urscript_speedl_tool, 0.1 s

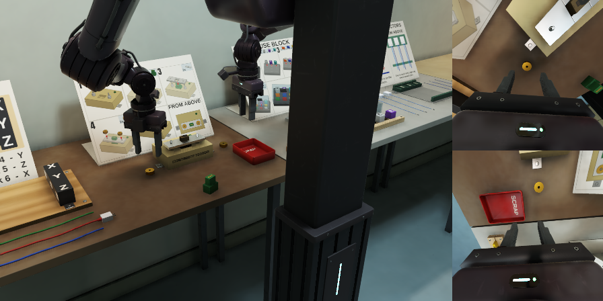R 63 485 1261, 0 100 0, -54 0 84, 42. L -232 522 1071, 0 100 0, 96 0 -29, 54. Base. Camera 602, -1 44 90, 100 1 0

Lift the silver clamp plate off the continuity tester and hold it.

speedl(in_tool([0.000, 0.000, 0.000, 0.00, 0.00, 0.00]), a=5) # right
rq_move(157) # right
speedl(in_tool([0.136, 0.066, -0.071, 0.01, 0.02, 0.83]), a=5) # left
rq_move(129) # left
set_base([0.000, 0.000, 0.00])
